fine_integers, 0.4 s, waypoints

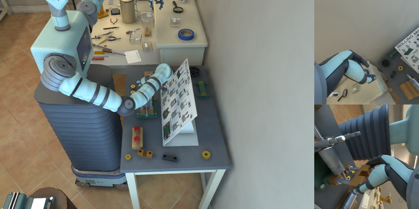R 354 65 154, -5 49 -87, -99 -10 0, 70, tips 13 -2 105, 18 81 106, 3 81 106. L 403 309 497, -1 0 -100, -99 -17 1, 17, tips 13 -19 105, 13 -60 105, 5 -36 62. Base. Camera 466 -918 1113, -3 66 -75, 100 5 0
35433,6482,15391,-20425,18392,5387,7037,1284,-238,10511,1818,8056,10592,314,8062,10583,40305,30902,49701,23968,-20233,-53,1655,1315,-1890,10465,1301,-5981,10524,515,-3630,6203,0,0,0

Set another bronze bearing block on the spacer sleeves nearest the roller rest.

35439,6458,13143,-20416,18393,5383,5552,1276,2249,10612,1675,6156,10687,319,7072,10508,40295,30901,49708,23974,-20237,-64,1703,1352,-1870,10466,1295,-5982,10522,483,-3646,6172,-1,0,0
